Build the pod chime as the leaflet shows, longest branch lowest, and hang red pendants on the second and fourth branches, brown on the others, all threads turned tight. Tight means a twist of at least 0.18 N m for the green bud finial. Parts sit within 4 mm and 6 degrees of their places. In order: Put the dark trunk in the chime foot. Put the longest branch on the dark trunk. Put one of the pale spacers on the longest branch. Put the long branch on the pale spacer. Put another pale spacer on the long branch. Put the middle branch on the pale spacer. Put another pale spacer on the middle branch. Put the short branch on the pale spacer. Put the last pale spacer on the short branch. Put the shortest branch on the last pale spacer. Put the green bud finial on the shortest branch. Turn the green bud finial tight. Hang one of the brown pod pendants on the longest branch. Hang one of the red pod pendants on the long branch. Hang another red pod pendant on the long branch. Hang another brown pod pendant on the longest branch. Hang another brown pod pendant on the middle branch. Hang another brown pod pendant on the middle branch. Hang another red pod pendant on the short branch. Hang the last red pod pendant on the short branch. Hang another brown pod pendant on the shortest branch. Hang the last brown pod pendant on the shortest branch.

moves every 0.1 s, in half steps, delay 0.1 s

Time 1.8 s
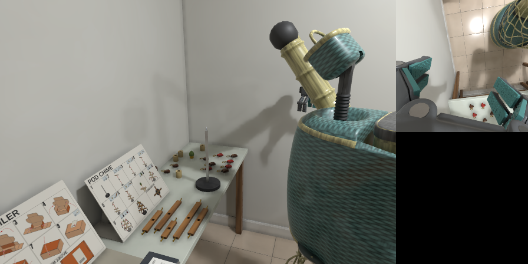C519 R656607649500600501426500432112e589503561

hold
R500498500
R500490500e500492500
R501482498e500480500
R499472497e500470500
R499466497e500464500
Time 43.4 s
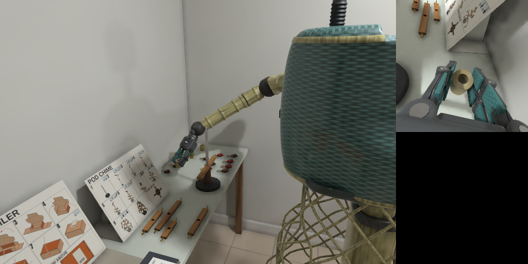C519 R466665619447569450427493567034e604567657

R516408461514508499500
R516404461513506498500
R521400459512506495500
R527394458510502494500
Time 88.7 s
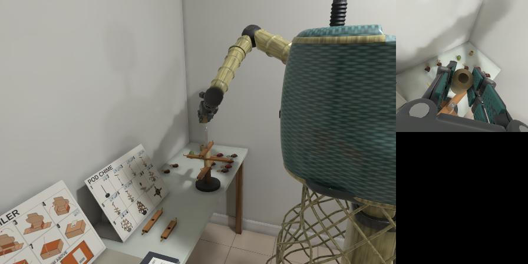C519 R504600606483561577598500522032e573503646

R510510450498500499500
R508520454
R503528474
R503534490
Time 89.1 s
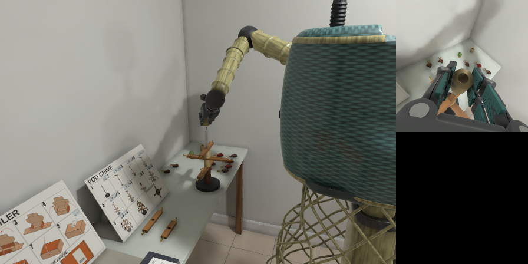C519 R505603598483562577598500522032e565506643

R501534498
R500540500499500502500
R499550497
R499570497
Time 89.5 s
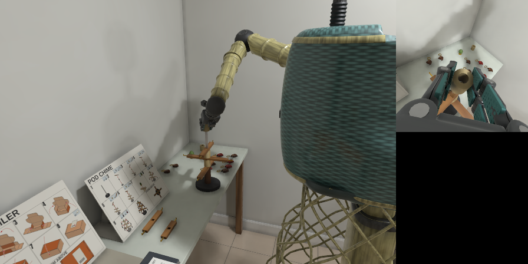C519 R506612597483562577598500522032e561511642

R500586500
R500580500
R501560498
R499540497
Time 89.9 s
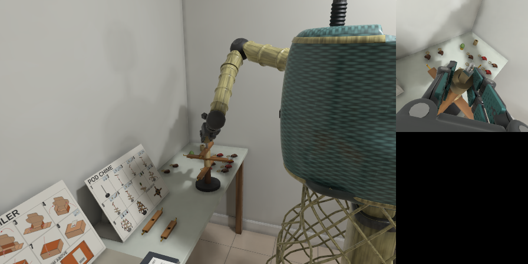C519 R505628597483562577598500522032e555522641

R501526498
R500512500
R500504500500500500519
hold
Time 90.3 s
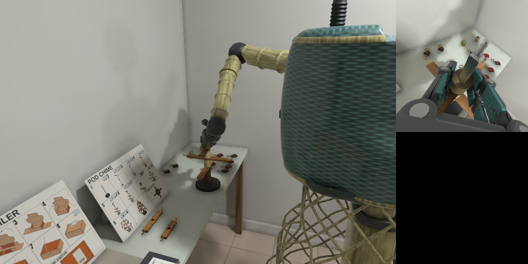C519 R506633597482562577598500522032e554525640

hold
hold
hold
hold
R506492469
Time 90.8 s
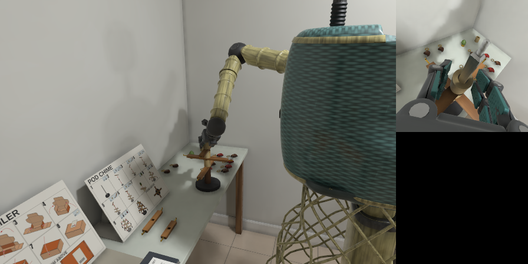C519 R506633597483562577598500522052e554525640

R512486443
R510484434498500499500
R502486444496500500500
R481494445483502497500
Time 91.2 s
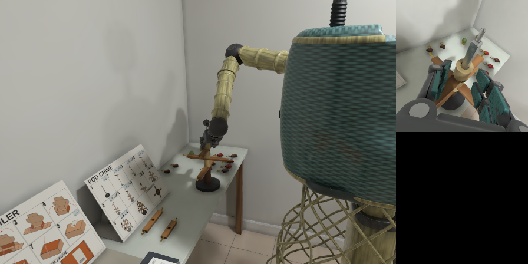C519 R507630586482563576598500522052e548526636

R458504441471504495500
R433512429458504492500
R416516417450506490485
R408522412446508490500e492542498
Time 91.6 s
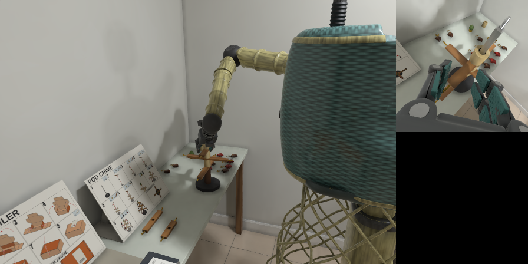C519 R497632573488579560598501519052e545529634

R407530414446510490500
R408540419450514490500
R410548420456516493500
R413558422462518494500
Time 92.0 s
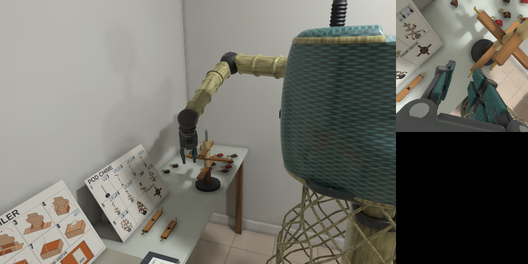C519 R478639555499596529599498510037e539541630

R417566427470522496500
R420574431478524499500e459580451
R422580434483526502500
R424584435486528504500
